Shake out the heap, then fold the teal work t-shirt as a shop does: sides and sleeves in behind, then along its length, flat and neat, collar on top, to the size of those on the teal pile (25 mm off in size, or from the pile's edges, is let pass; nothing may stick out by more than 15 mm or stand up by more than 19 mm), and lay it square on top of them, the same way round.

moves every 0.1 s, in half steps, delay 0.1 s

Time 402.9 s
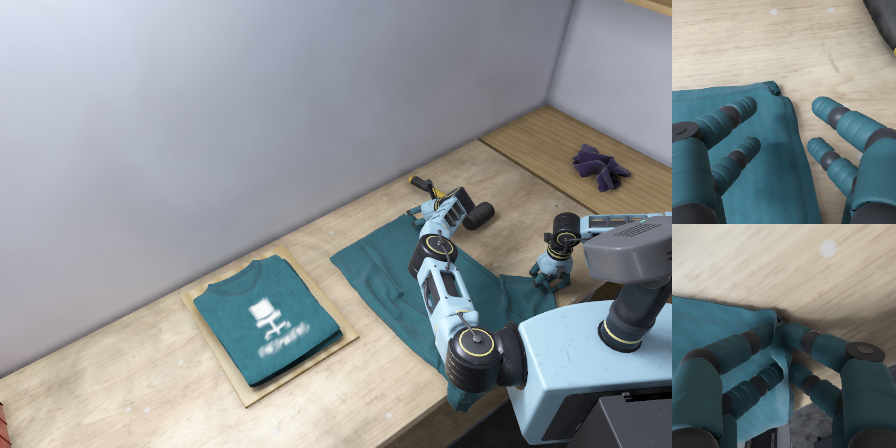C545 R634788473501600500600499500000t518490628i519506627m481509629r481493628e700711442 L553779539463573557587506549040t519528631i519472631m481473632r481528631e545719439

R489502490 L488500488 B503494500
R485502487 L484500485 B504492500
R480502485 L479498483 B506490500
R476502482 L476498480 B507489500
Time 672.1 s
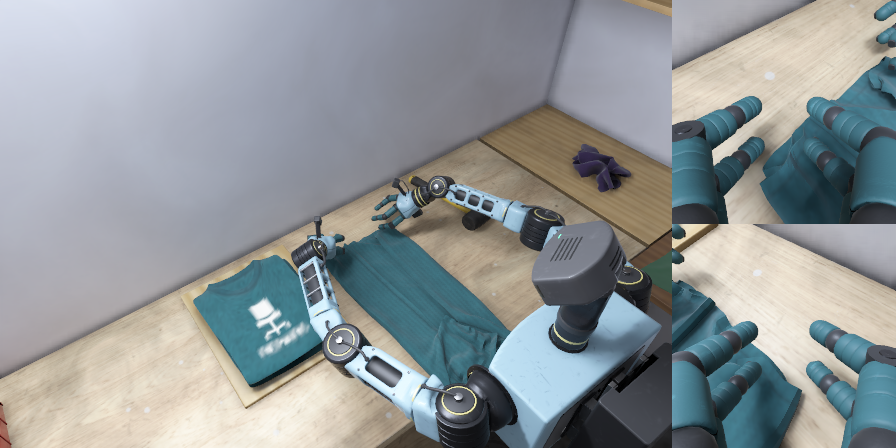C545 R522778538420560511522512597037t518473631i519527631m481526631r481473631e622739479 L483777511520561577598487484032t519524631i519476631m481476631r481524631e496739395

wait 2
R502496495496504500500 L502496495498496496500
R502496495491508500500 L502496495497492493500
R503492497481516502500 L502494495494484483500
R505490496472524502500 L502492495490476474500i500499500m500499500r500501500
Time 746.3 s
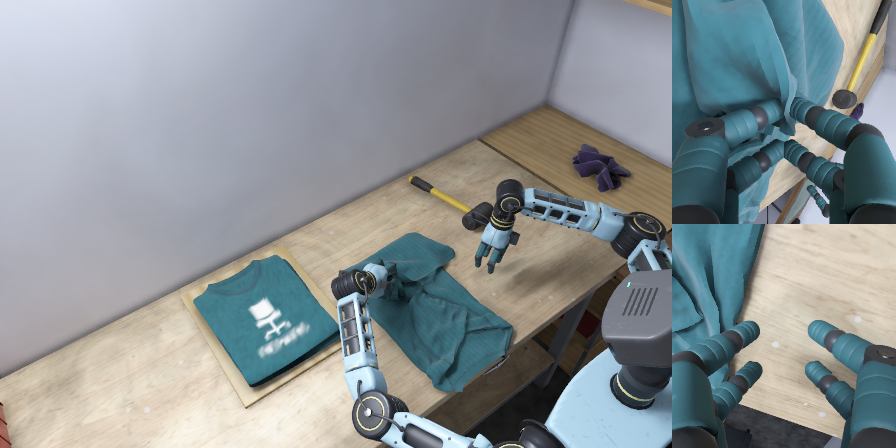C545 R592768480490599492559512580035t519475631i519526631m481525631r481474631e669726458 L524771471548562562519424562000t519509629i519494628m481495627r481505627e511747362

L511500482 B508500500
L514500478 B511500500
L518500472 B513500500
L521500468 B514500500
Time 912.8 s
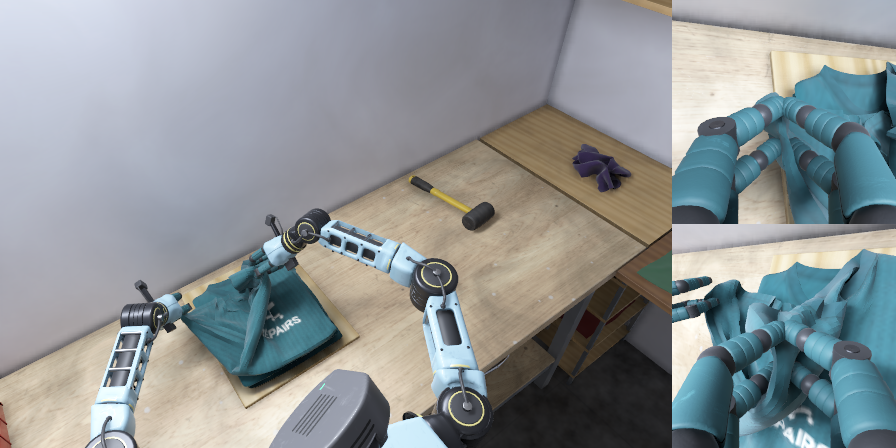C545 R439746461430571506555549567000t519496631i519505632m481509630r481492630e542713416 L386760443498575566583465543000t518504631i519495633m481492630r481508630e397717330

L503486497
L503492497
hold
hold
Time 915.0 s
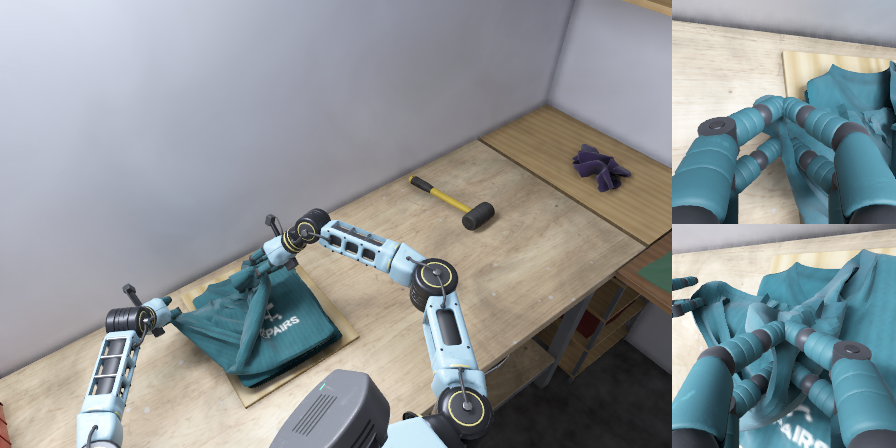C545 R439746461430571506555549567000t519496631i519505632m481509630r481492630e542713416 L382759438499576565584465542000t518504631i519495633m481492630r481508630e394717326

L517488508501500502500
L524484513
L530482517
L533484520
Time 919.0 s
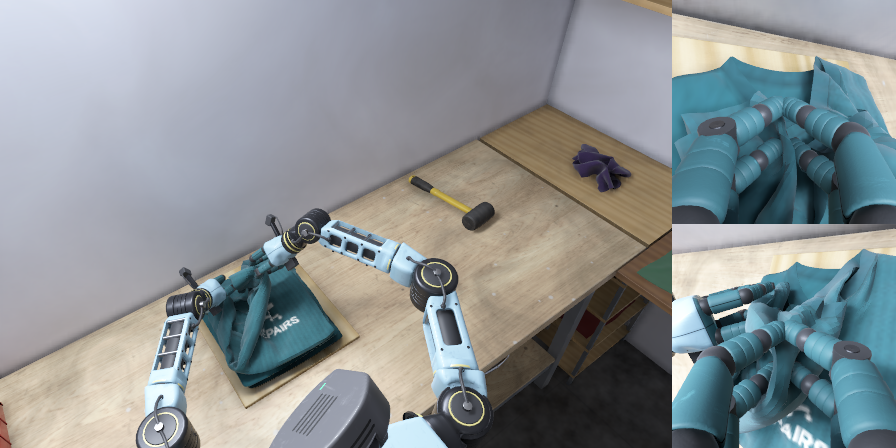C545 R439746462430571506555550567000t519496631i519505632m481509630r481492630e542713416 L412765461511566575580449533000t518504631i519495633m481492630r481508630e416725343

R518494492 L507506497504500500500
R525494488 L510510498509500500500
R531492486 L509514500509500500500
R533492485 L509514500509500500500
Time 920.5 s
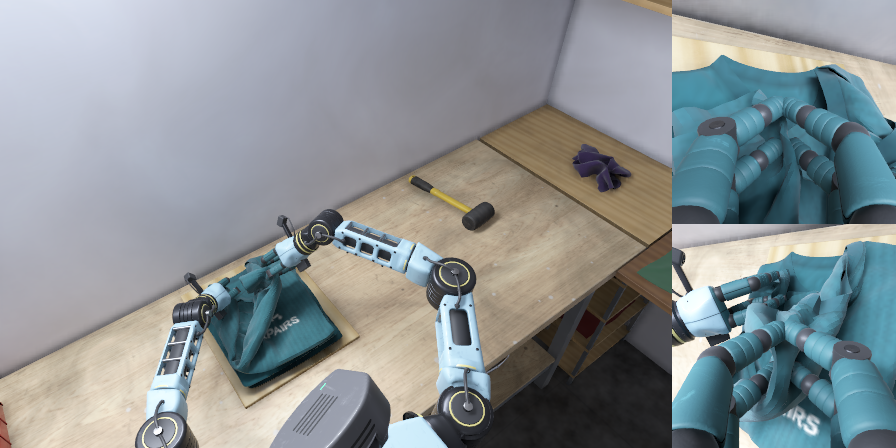C545 R446745459430571506555549567000t519496631i519505632m481509630r481492630e551713416 L414769462511560579580447529000t518504631i519495633m481492630r481508630e414728342

L507494497t500498497i500507494m500506497r500493497
L507492497t500510500i500491499m500494501r500506501
L507492497t500507500i500493499m500495501r500504501
L509492496t500511501i500488500m500488501r500512501
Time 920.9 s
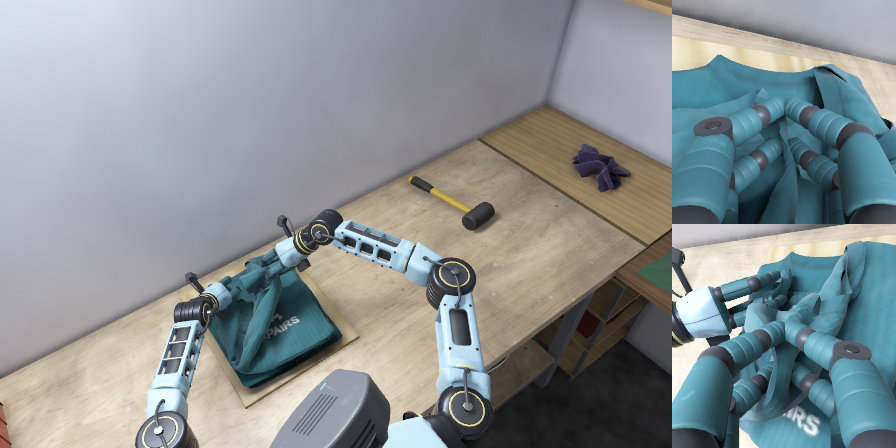C545 R446745459430571506555549567000t519496631i519505632m481509630r481492630e551713416 L415768463511560579580447529000t518507630i519494631m481491630r481509630e415727342

L507492497t500506500i500493500m500493501r500507500
L506494495t500506500i500493500m500493500r500507500
L505494496m500497500
Li500497500
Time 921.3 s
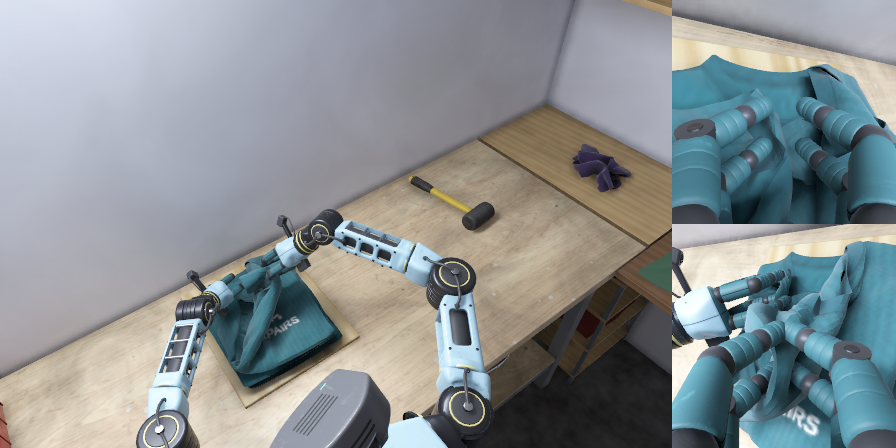C545 R446745459430571506555549567000t519496631i519505632m481509630r481492630e551713416 L416767463511560579580447529017t518517631i519483631m481482631r481518631e415727342

Lt500501500
hold
hold
L503498497
L508498498
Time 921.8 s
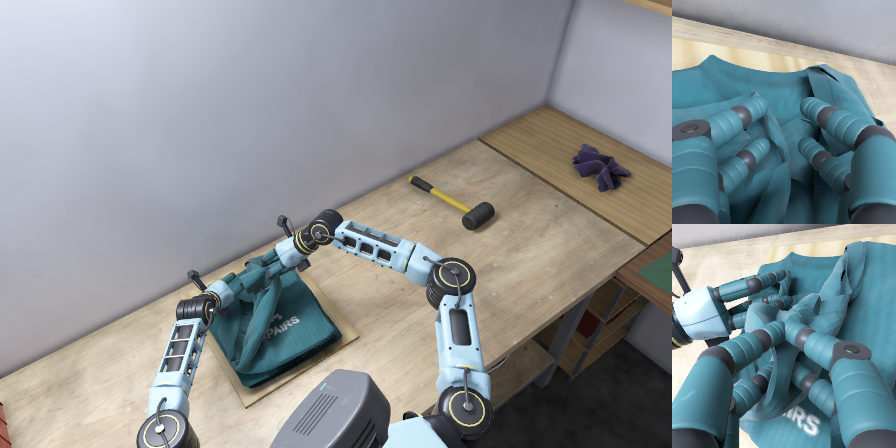C545 R446745459430571506555549567000t519496631i519505632m481509630r481492630e551713416 L416767463511560579580447529022t518519631i519481631m481481631r481520631e415727343

L514498502
L520498506
L522498510
L521496508
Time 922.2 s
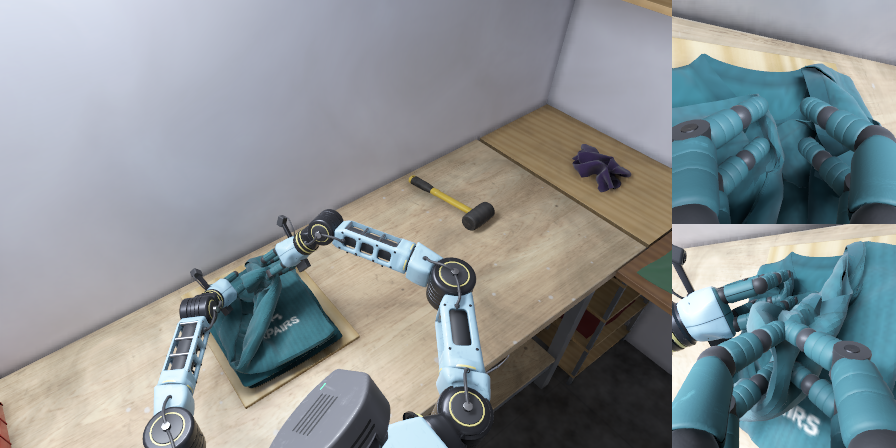C545 R446745459430571506555549567000t519496631i519505632m481509630r481492630e551713416 L419767464511560579580447529022t518519631i519481631m481480631r481520631e418727344

L514490502
L506482495
L499472489
L497464484t500502500i500498500m500498500r500502500
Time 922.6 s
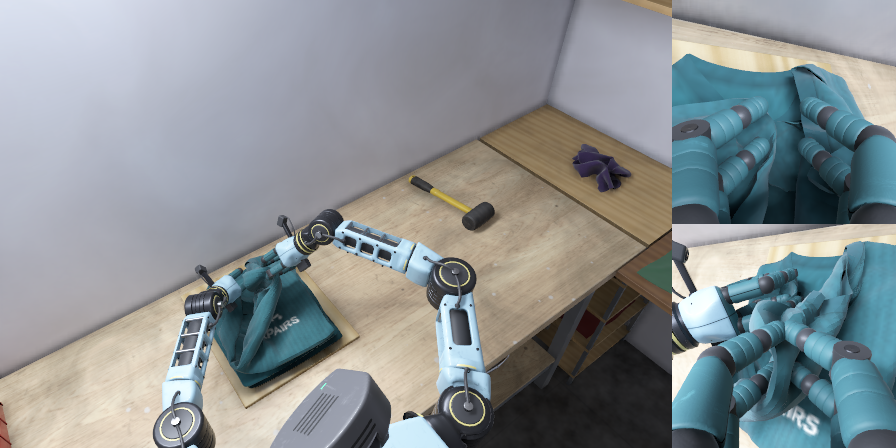C545 R447745459430571506555550567000t519496631i519505632m481509630r481492630e551713416 L421766466511560579580447529022t518519631i519481631m481480631r481520631e422726346

L496464482498498501500
L493466481497498503500t500504500i500496500m500496500r500503500
L492468482494498505500
L491470480493498503500t500504500i500496500m500496500r500504500
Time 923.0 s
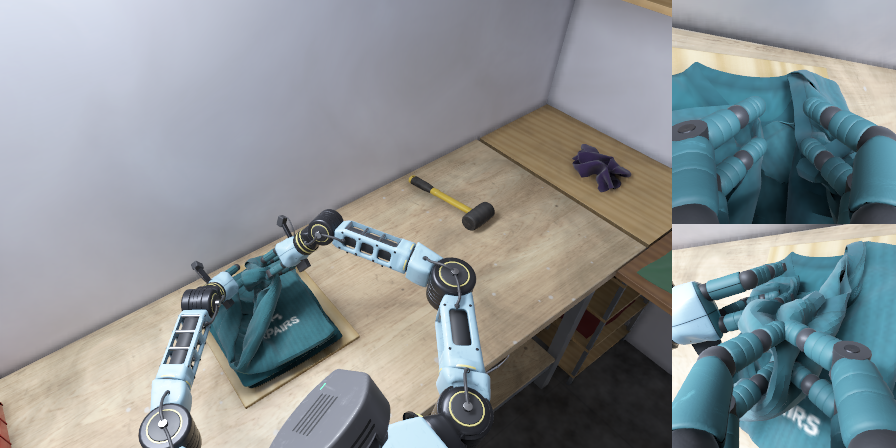C545 R446745459430571506555549567000t519496631i519505632m481509630r481492630e551713416 L420760464509561578580448531028t518522631i519478631m481478631r481522631e417723344

L489470481493498503500
L486472480493498503500t500503500i500496500m500496500r500504500
L486472478494498505500
L485474476494498505500t500503500i500496500m500496500r500504500
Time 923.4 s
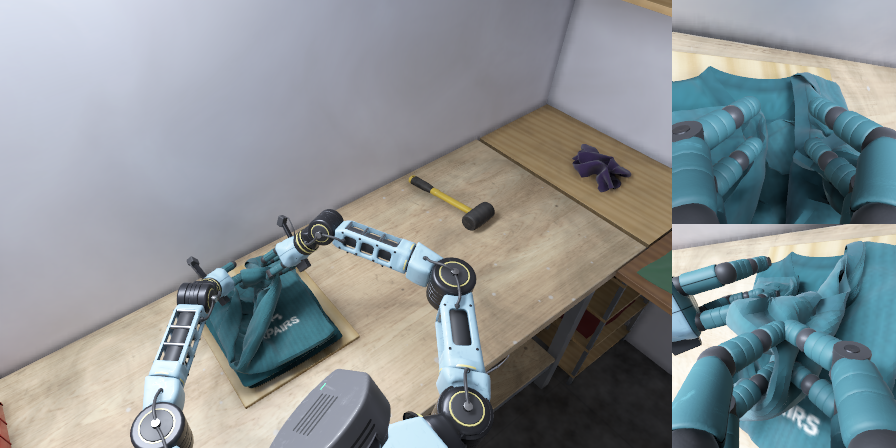C545 R447745459430571506555550567000t519496631i519505632m481509630r481492630e551713416 L418756462507565576581452534036t518526631i519474631m481474631r481526631e414719343

L482474475494498505500t500503500
L479476474491498504500t500504500i500496500m500497500r500504500
L479476474491498504500
L479478472491500504500t500504500i500496500m500496500r500504500
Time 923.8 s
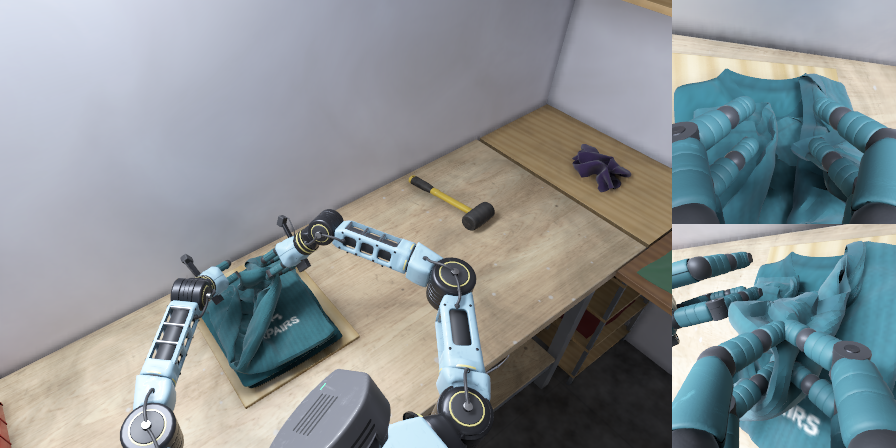C545 R446745459430571506555550567000t519496631i519505632m481509630r481492630e551713416 L414752458504568573582456537043t518530631i519470631m481471631r481529631e411716341

L477480473493500503500
L474480472493498503500t500503500i500497500m500496500r500503500
L477482473495498503500
L480486476495498503500r500502500e492484493
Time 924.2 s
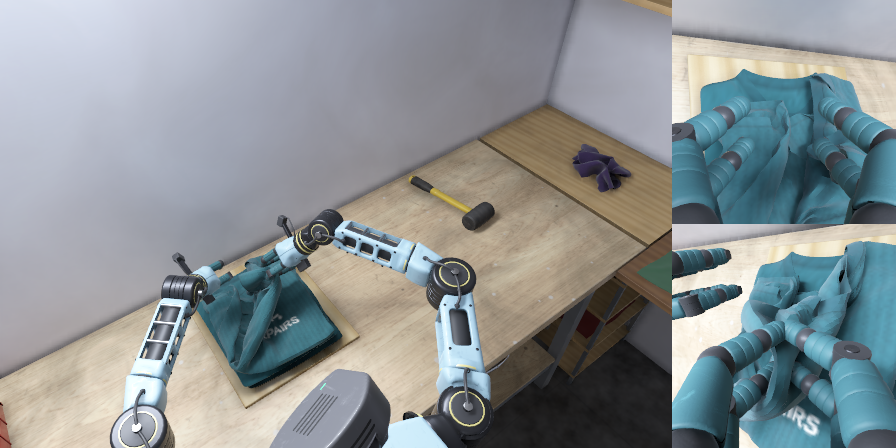C545 R446745459430571506555550567000t519496631i519505632m481509630r481492630e551713416 L410749455502571570582459539050t518533631i519467631m481467631r481532631e409713339

L485490481i500499500
L492494486497500503500
L496498491
hold
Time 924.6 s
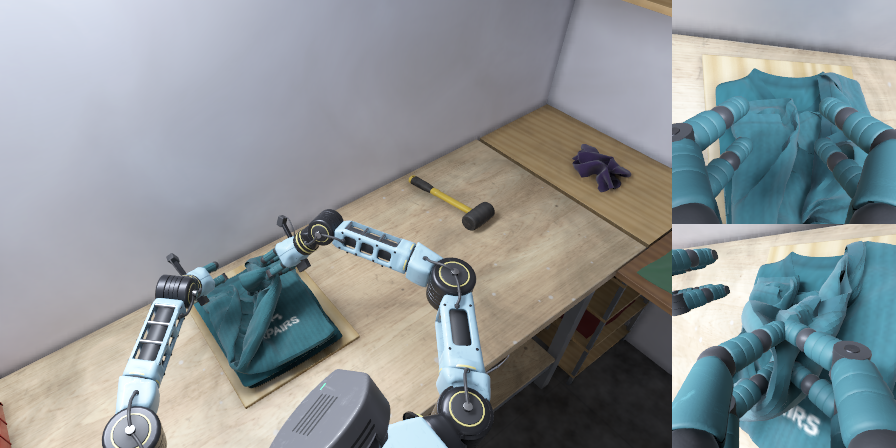C545 R446745459430571506555549567000t519496631i519505632m481509630r481492630e551713416 L408747452500573569583461540051t518534631i519466631m481466631r481534631e407710337

hold
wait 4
L499498498
hold
hold
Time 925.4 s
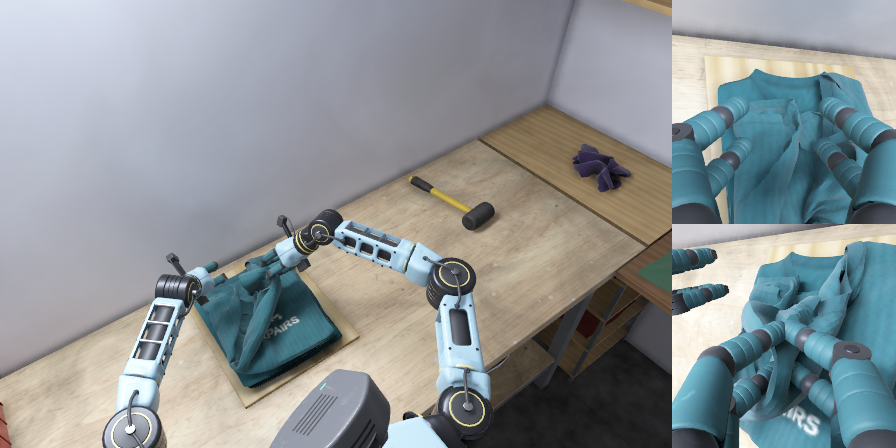C545 R446745459430571506555549567000t519496631i519505632m481509630r481492630e551713416 L407747452500573568583462541051t518534631i519466631m481466631r481534631e407710337

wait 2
L502498495501498497500
L501498497502496495500
L502498499502492490500
L501500502504490485500t500499500i500502500m500502500r500498500
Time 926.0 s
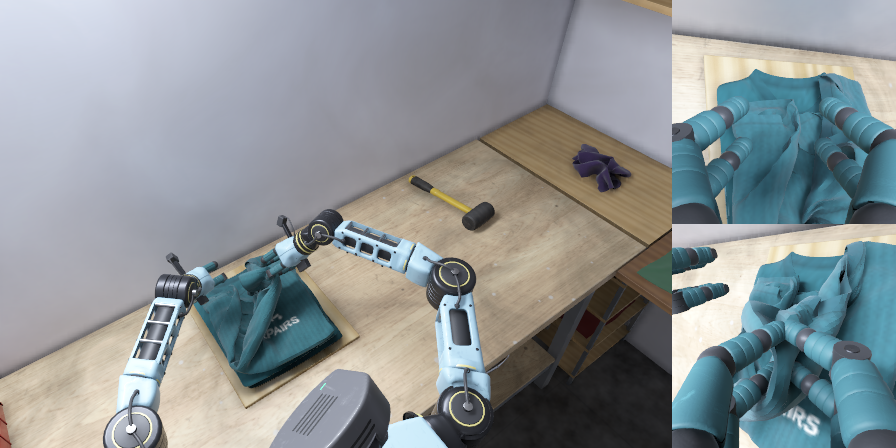C545 R446745459430571506555549567000t519496631i519505632m481509630r481492630e551713416 L408747452500573569582461541051t518534631i519466631m481466631r481534631e407710337

L503502505506484480500i500501500m500501500r500499500
L503502507509482476500
L504502509510478473500t500499500m500501500
L504504509510478473500i500502500m500502500r500498500
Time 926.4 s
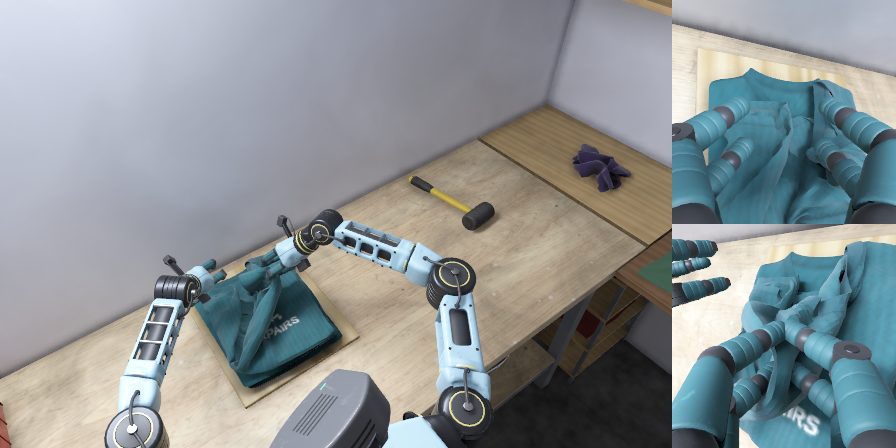C545 R446745459430571506555549567000t519496631i519505632m481509630r481492630e551713416 L408747454502571571574451546050t518533631i519467631m481467631r481533631e407712338

L505504511510478473500t500495499i500507499m500507499r500493499
L508506512510478473500t500499500i500501500m500501500r500499500
L508506512509478472500
L508508512509478472500t500500501i500499500m500499500r500501500
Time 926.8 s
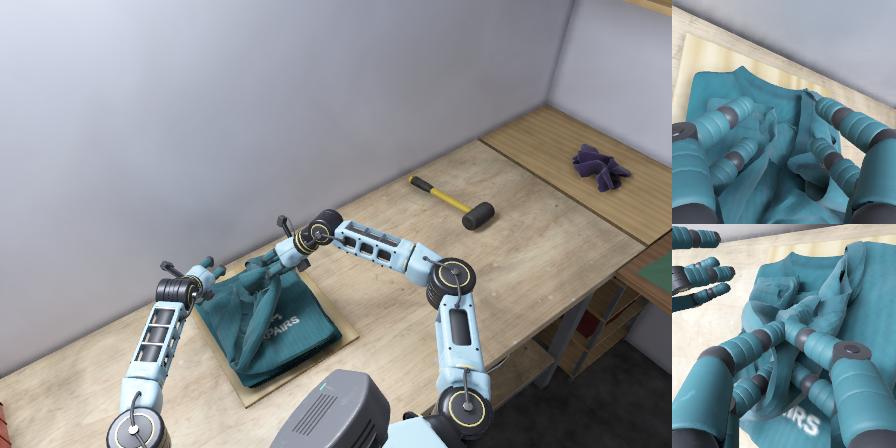C545 R446745459430571506555549567000t519496631i519505632m481509630r481492630e551713416 L409748457504566575559438552043t518530631i519471631m481471631r481529631e408713338

L508510512509478472500
L508512514510478473500t500499500i500502500m500502500r500498500
L508514514510478473500i500501500m500501500r500499500
L510514513510478473500t500499500
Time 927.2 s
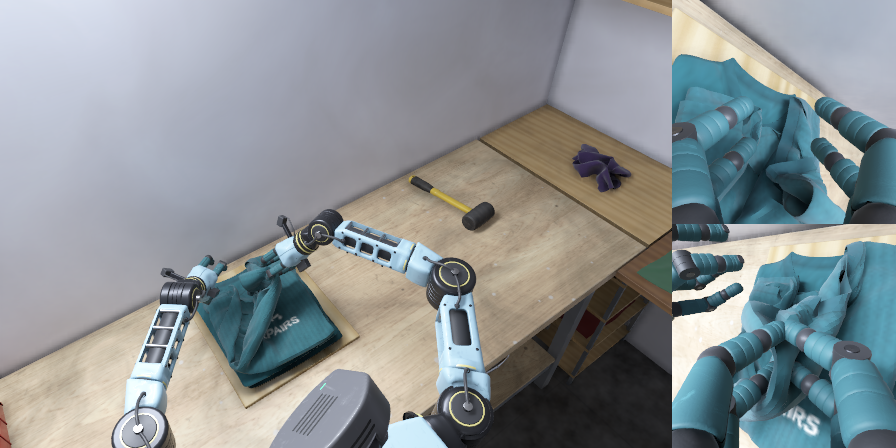C545 R446745459430571506555549567000t519496631i519505632m481509630r481492630e551713416 L410750460505562578541428555044t518530631i519470631m481470631r481530631e409716339

L510514513509478472500
L510516513509476472500t500499500i500501500m500501500r500499500
L511520515509476472500
L511522515510478473500t500499500
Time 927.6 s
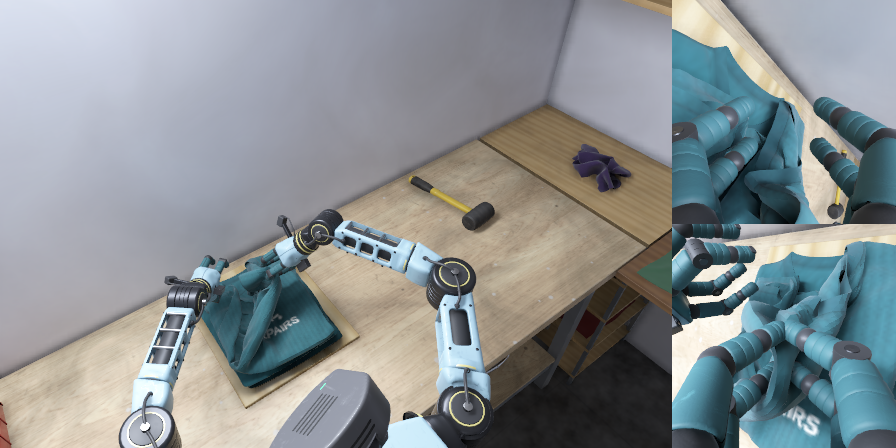C545 R446745459430571506555549567000t519496631i519505632m481509630r481492630e551713416 L411753463504558582522420556043t518529631i519471631m481471631r481530631e411718340

L514528516508482479500r500499500
L511538515506486484500
L512554512504490489500
L511560510
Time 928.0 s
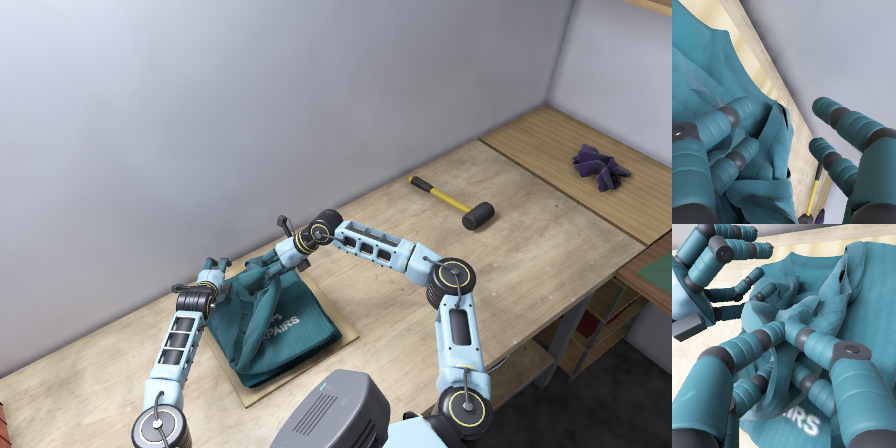C545 R446745459430571506555549567000t519496631i519505632m481509630r481492630e551713416 L413757466502554584504416554041t518529631i519471631m481471631r481529631e415722343

L508554507
L505540502
L503524497
hold
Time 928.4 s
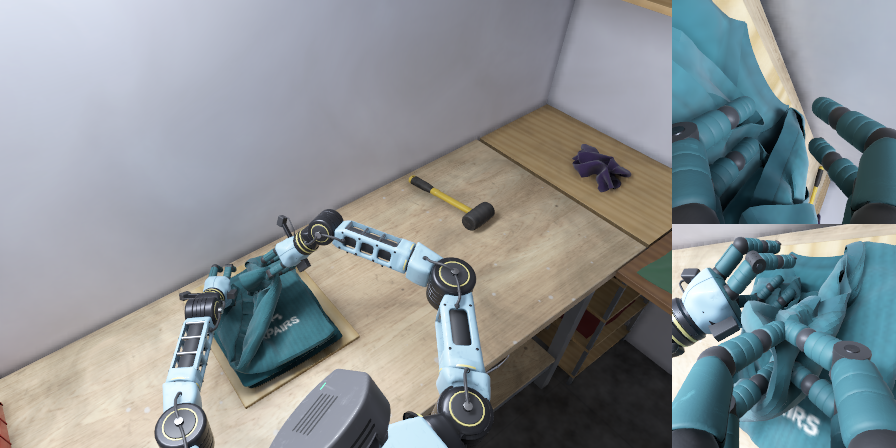C545 R446745459430571506555549567000t519496631i519505632m481509630r481492630e551713416 L415767469502553585501415553041t518528631i519471631m481471631r481529631e422728346

L501502493
hold
hold
R501498497
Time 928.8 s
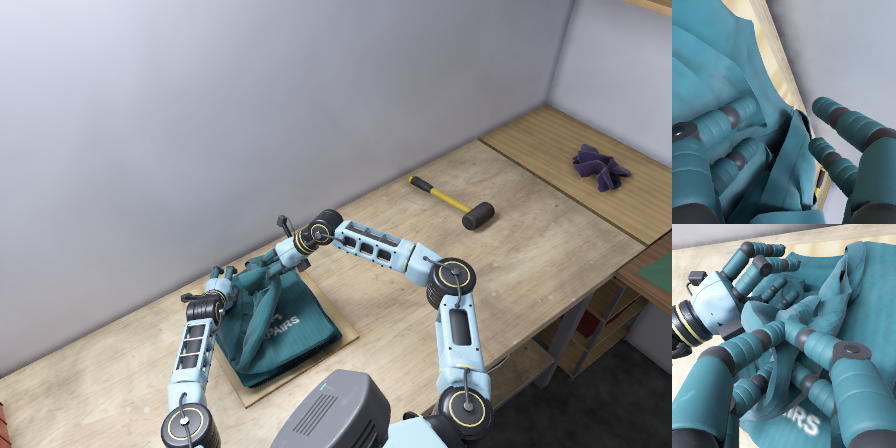C545 R446745459430571506555549567000t519496631i519505632m481509630r481492630e551713416 L415768469502553585501415553041t518528631i519471631m481471631r481529631e424729346

L501496493
L501488493
L500476491
L500460487
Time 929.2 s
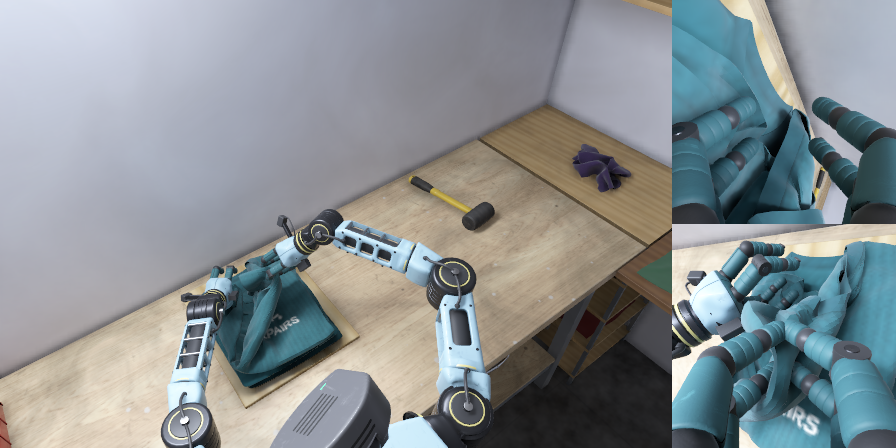C545 R447745459430571506555549567000t519496631i519505632m481509630r481492630e551713416 L415767469502553585501415553041t518528631i519471631m481471631r481529631e424728346

L497446479
L495442474
L492444468
L488450464
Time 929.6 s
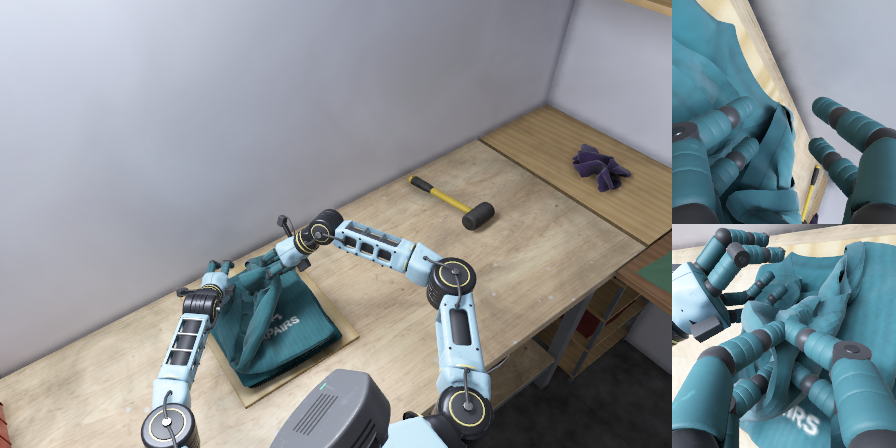C545 R447745459430571506555550567000t519496631i519505632m481509630r481492630e551713416 L414759467501553585501415553041t518528631i519471631m481471631r481529631e417723344

L483454459
L477458451500502500500
L472462444
L466466436
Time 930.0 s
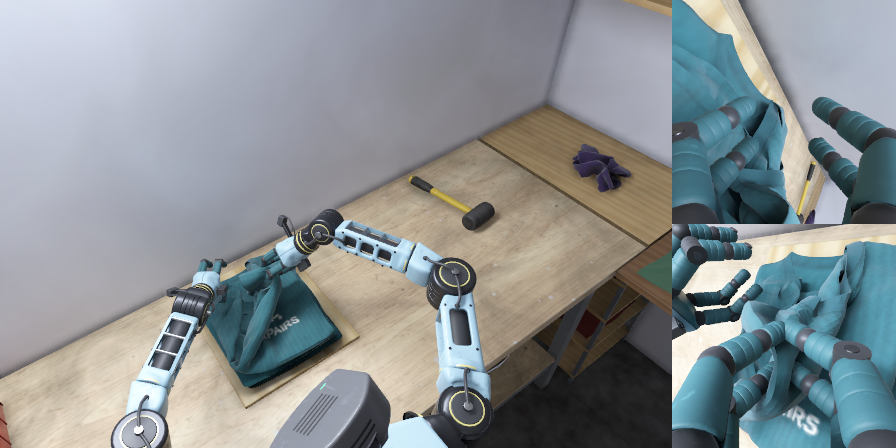C545 R447745459430571506555550567000t519496631i519505632m481509630r481492630e551713416 L411752461501553585501415553041t518528631i519471631m481471631r481529631e407717338

L466472434
L470480443
L479488459
L489494476
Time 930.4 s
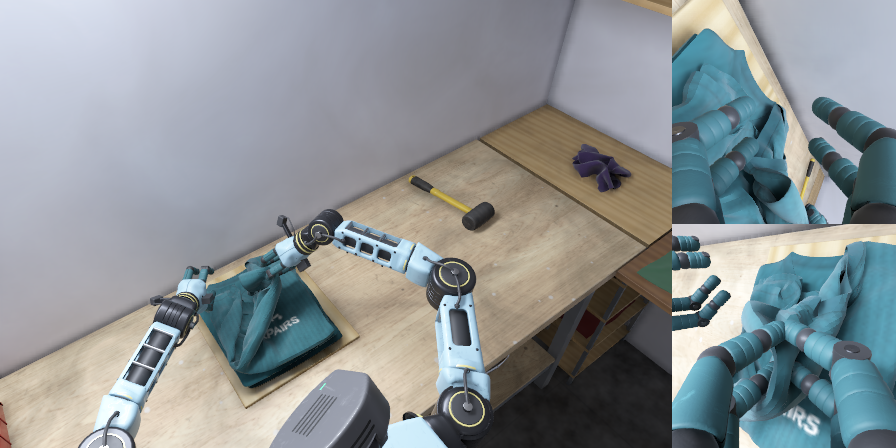C545 R446745459430571506555549567000t519496631i519505632m481509630r481492630e551713416 L405748451501553585501415553041t518528631i519471631m481471631r481529631e397712329

hold
hold
hold
hold
R498496496502502499500 L497498495
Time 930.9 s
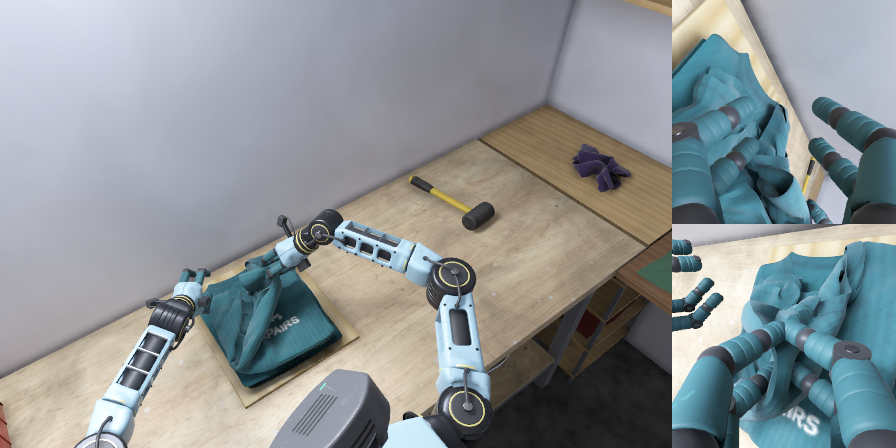C545 R447745459430571506555549567000t519496631i519505632m481509630r481492630e551713416 L404747450502553585501415553041t518528631i519471631m481471631r481529631e395712327

R496496495504502498500 L494498492
R491494495505504497500 L488496488
R489492494507506497500 L483494486e495496494
R484490494512508497500 L476492480
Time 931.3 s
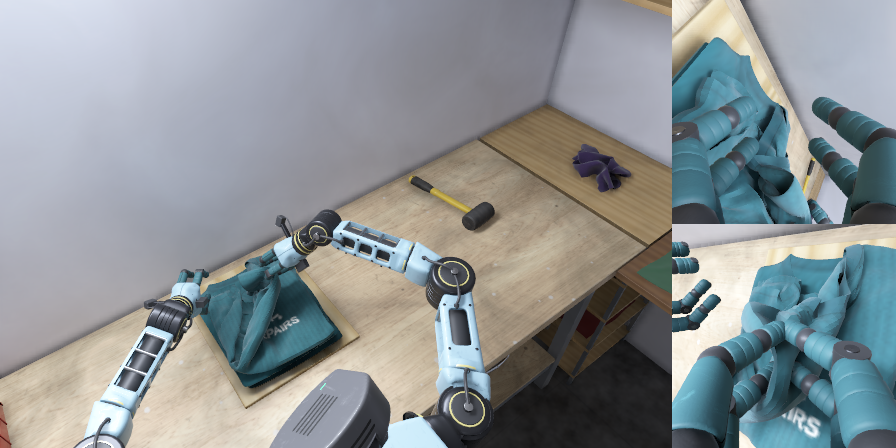C545 R446744459430571508557548567000t519496631i519505632m481509630r481492630e550712416 L403747449502553585501415553041t518528631i519471631m481471631r481529631e394712326

R479488492515510495500 L468492477
R472488493517514494500 L462492474
R467488491521516493500e470470496 L458492471
R464490493521516493500e466468493 L456492472
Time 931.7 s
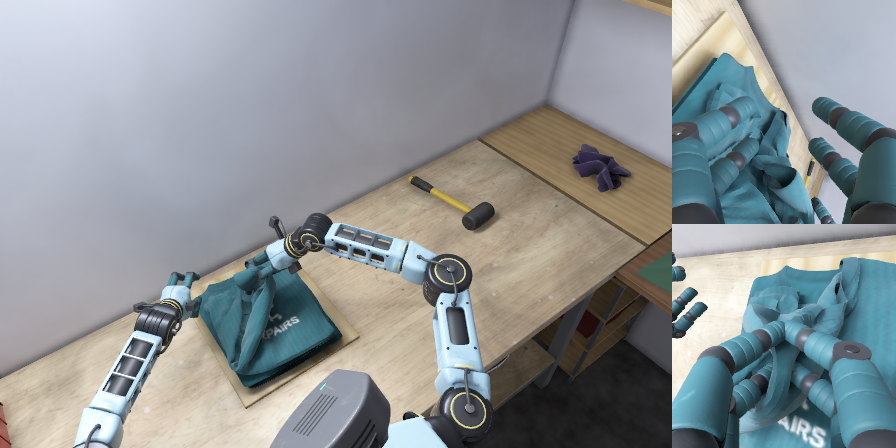C545 R442743459433572518562540567000t519496631i519505632m481509630r481492630e548710416 L397746446502553585501415553041t518528631i519471631m481471631r481529631e392711323

R464490493523516492500e459466492 L459492473
R464494494519514493500 L462494474500502500500
R463496495517514494500 L464496475499504498500
R463500495513510494500 L465498476500508500500
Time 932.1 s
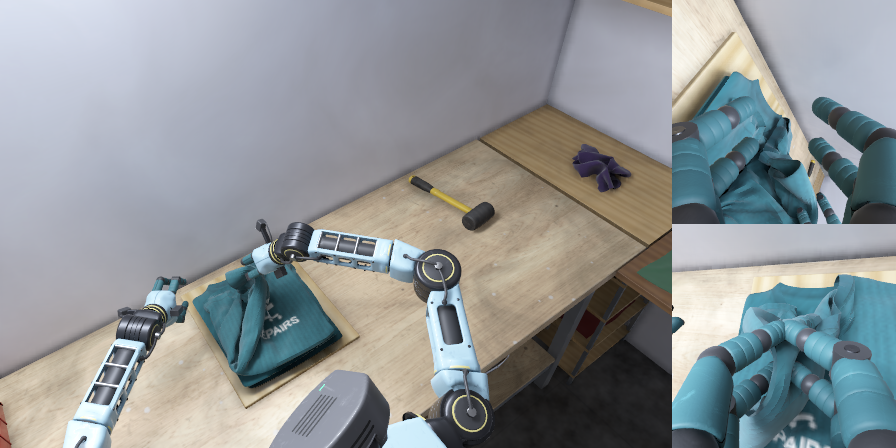C545 R436742458439572532570530565000t519496631i519505632m481509630r481492630e543704415 L390745442502553585502415553041t518528631i519471631m481471631r481529631e389712319

R461502496509506496500 L468498477500510500500
R461506496507504497500 L468498479500512500500
R459508497505502497500 L471500480500514500500
R459510497 L472500482500516500500
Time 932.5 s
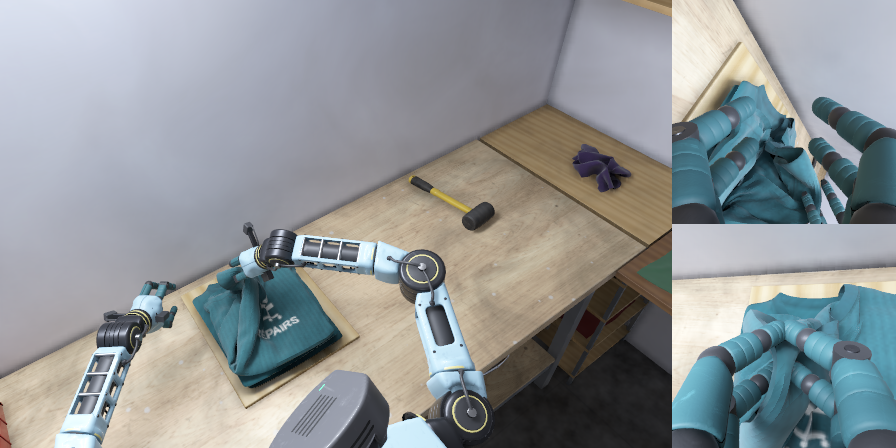C545 R429743458442572538573525564000t519496631i519505632m481509630r481492630e535703414 L384745439507553584504415553041t518528631i519471631m481471631r481529631e387715315

R462512498504502498500 L475500483500516500500
R463512497505502497500 L478498486500514500500
R464514499505502497500 L483498488500512500500
R466516498505502497500 L484500490502512499500
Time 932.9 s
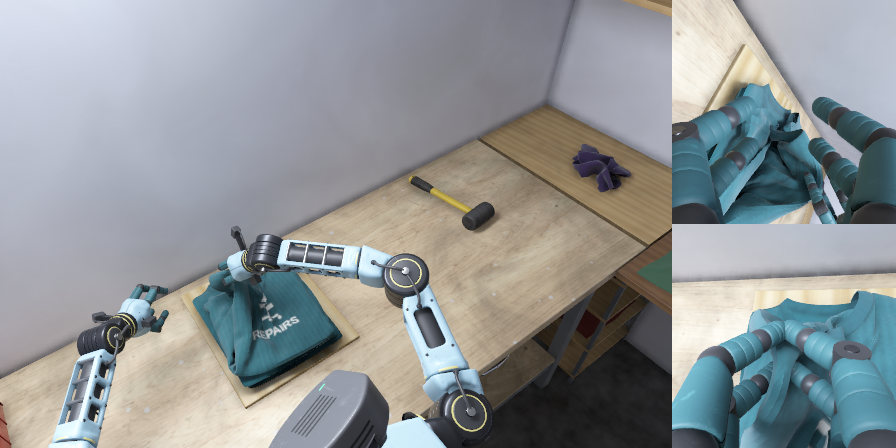C545 R422745459444572540574522564000t519496631i519505632m481509630r481492630e527704412 L380745436515553583509415553041t518528631i519471631m481471631r481529631e386719315

R469520499506504499500 L487502491502510499500
R471524498506504499500 L487504491502508499500
R471526498506502499500 L490506492500508500500
R470528496505502497500 L490508493500508500500
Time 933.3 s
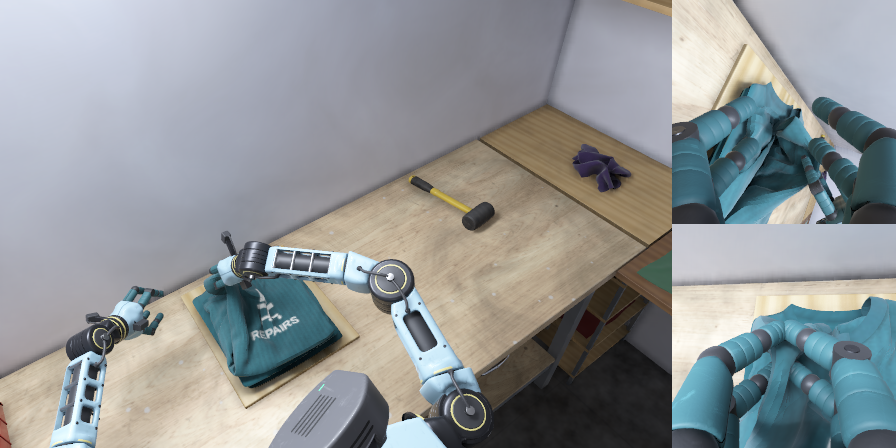C545 R416748459445572543575519563000t519496631i519505632m481509630r481492630e520705410 L377746435520553583511415551041t518528631i519471631m481471631r481529631e387721315

R472530497507502497500 L494508496500508500500
R475532498508502498500 L495510498500506500500
R477532497508502498500 L498510501500504500500
R479532498506504499500 L498508501
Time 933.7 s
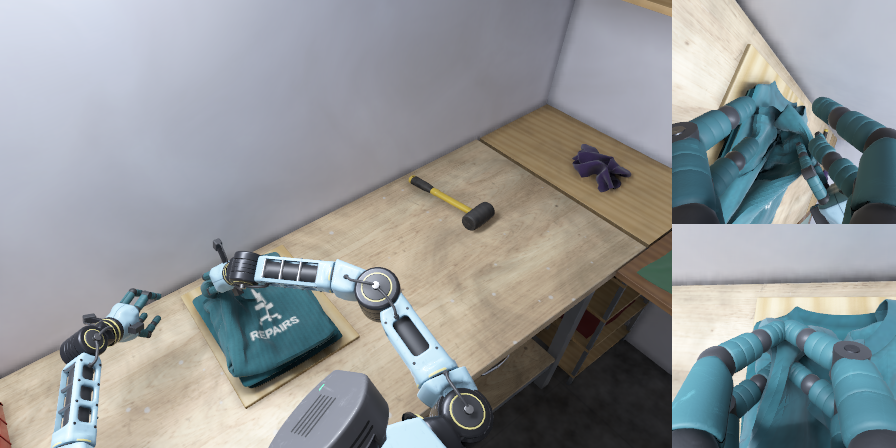C545 R411754459447571546576516563000t519496631i519505632m481509630r481492630e513708408 L376748435524553582514415551041t518528631i519471631m481471631r481529631e387722316

R481532498506502499500 L501506502
R483530497507502501500 L501506502
R488530497507502501500 L503506501
R490524498 L503506501
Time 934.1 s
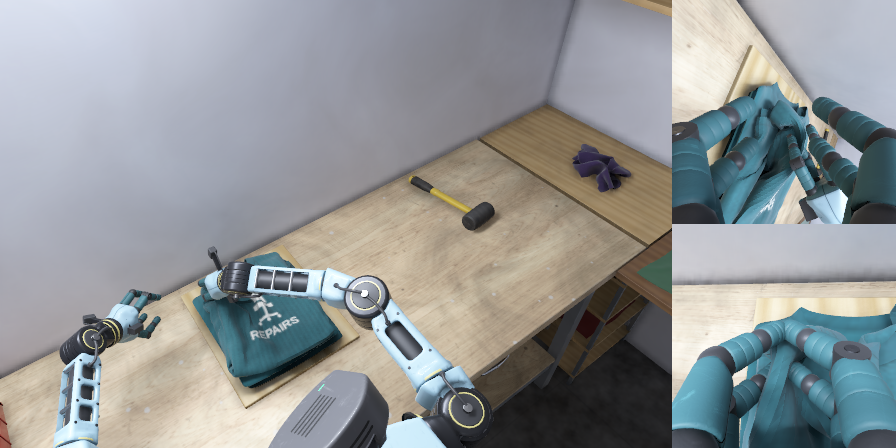C545 R407759459448569550577513562000t519496631i519505632m481509630r481492630e508712405 L375749435524553581514415551041t518528631i519471631m481471631r481529631e388723318

R493518499504502500500 L502504499
R497514497 L502502499
R498510496 L502502499
hold
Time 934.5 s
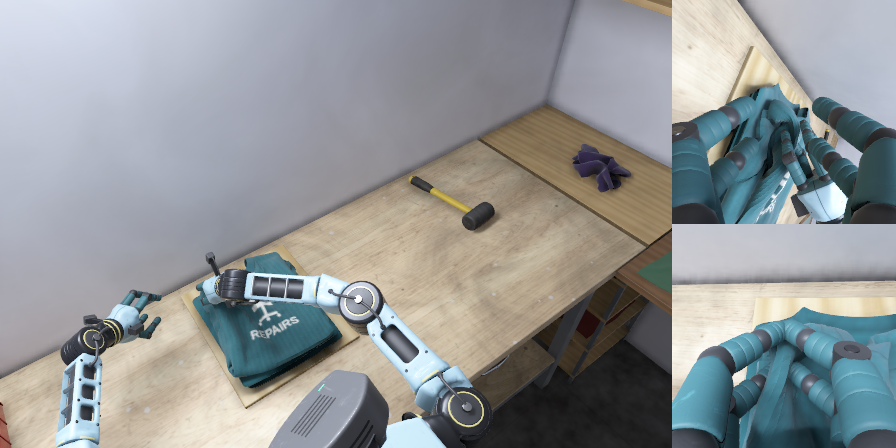C545 R406763459448568552578512562000t519496631i519505632m481509630r481492630e506714404 L375750436524553581514415551041t518528631i519471631m481471631r481529631e389724318

hold
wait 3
R506498499 L505498497
R507498501 L506498499
hold
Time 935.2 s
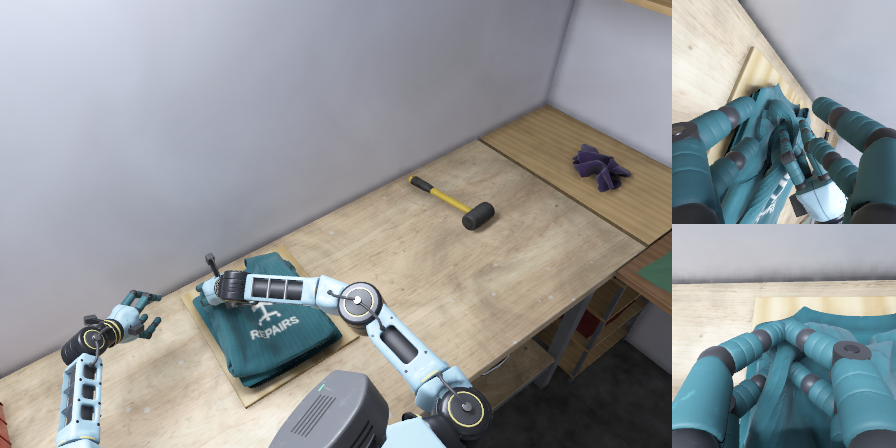C545 R405763459448568552578512562000t519496631i519505632m481509630r481492630e505714404 L375750436524553581514415551041t518528631i519471631m481471631r481529631e389724319

hold
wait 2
R505500496
R506500493502500499500
R503504488
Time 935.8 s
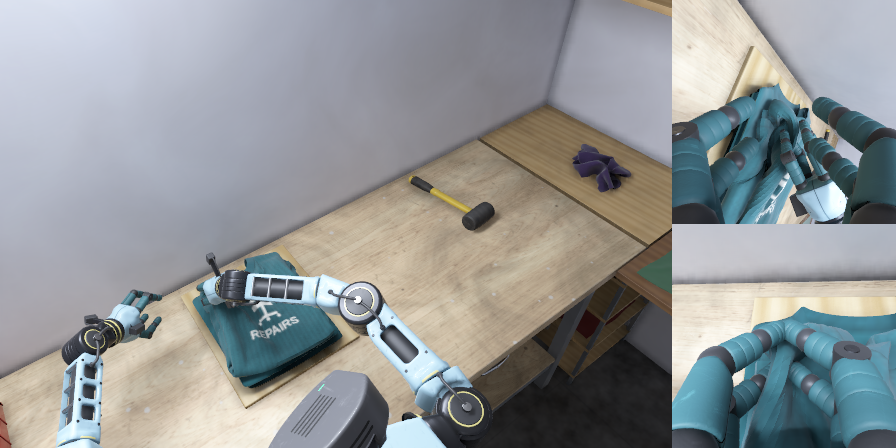C545 R406763459448568552578512562000t519496631i519505632m481509630r481492630e506714404 L375750436524553582514415551041t518528631i519471631m481471631r481529631e389724319

R503506483502502499500
R502508481504502498500
R502508479
R502508479503502497500
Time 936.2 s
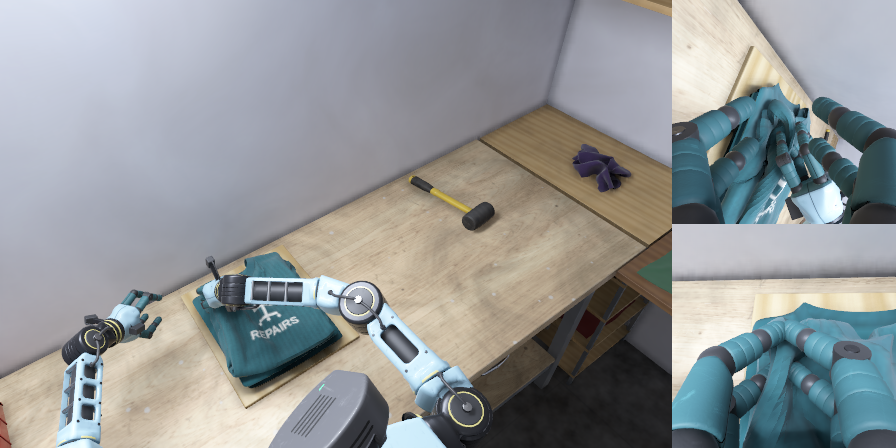C545 R406764457449568553578510562000t519496631i519505632m481509630r481492630e506714404 L375750436524553581514415551041t518528631i519471631m481471631r481529631e389724319

R502510479505502496500
R502510479505502496500
R500508480505502496500
R501506484503502497500
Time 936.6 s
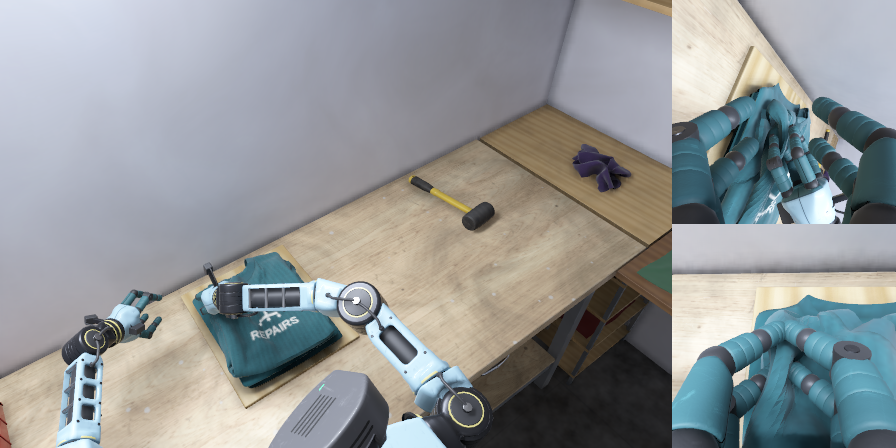C545 R405766454451568555579507561000t519496631i519505632m481509630r481492630e505713403 L375750436524553581514415551041t518528631i519471631m481471631r481529631e389724319

R501504488503502497500
hold
R503500497
hold
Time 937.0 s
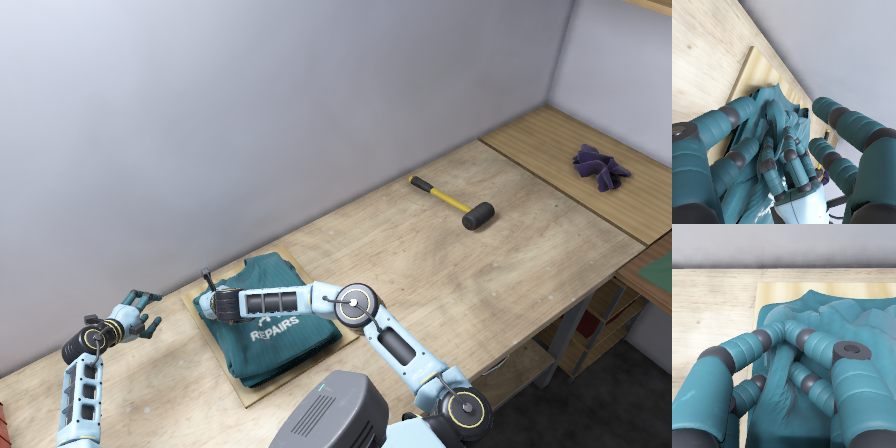C545 R405767453453568557580505560000t519496631i519505632m481509630r481493630e504713402 L375750436524553581514415551041t518528631i519471631m481471631r481529631e389724319

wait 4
R503498497498500501500i500464473m500469480r500530479
R500498496t500516490i500472481m500476486r500524486
Rt500503497i500491493m500491496r500508496
R497500495499498503500t500491500i500508499m500504501r500494501
